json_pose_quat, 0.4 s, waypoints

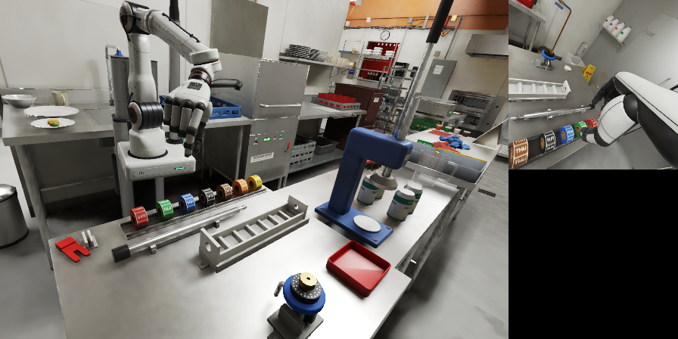R 575 20 205, 19 -17 -97, 80 -54 26, 44, tips 22 21 176, 22 111 178, 9 62 106, -14 57 94, -30 55 85. Camera 1182 -205 448, -74 54 -41, 54 83 13
{"arm": {"position": [0.575, 0.020, 0.205], "rotation": [0.122, 0.876, 0.464, 0.045], "gripper": 0.044, "thumb": [0.022, 0.021, 0.176], "index": [0.022, 0.111, 0.178], "middle": [0.009, 0.062, 0.106], "ring": [-0.014, 0.057, 0.094], "little": [-0.030, 0.055, 0.085]}}

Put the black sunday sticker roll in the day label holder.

{"arm": {"position": [0.572, 0.052, 0.155], "rotation": [0.191, 0.782, 0.588, -0.085], "middle": [0.009, 0.062, 0.105]}}
